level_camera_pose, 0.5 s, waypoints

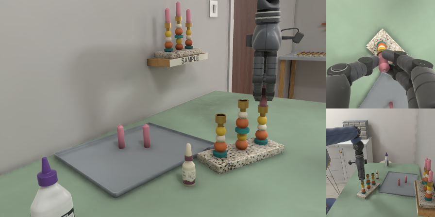R 263 176 746, 1 100 -1, -35 0 -94, 3, tips 0 -13 175, 15 11 176, -15 14 177. Base. Camera 343, -1 27 96, 100 4 0
R566544437501600499465500406003t500500500i500500500m500500500 B500500500

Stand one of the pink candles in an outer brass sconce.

R566546437501600499465500406000t500520490i500486493m500482493
